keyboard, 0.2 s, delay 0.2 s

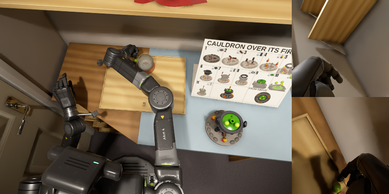R -99 903 586, 47 88 0, 1 0 100, 16, tips 15 25 124, 16 68 126, 7 44 74, -10 40 66, -21 39 60. L -389 774 406, -25 24 94, 9 97 -23, 22, tips 15 -21 124, 15 -72 125, 7 -43 74, -10 -40 66, -22 -39 60. Base. Camera 927, -4 93 37, 100 4 0

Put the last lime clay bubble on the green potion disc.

R> x8 thumb 0 1 0 index 1 -4 0
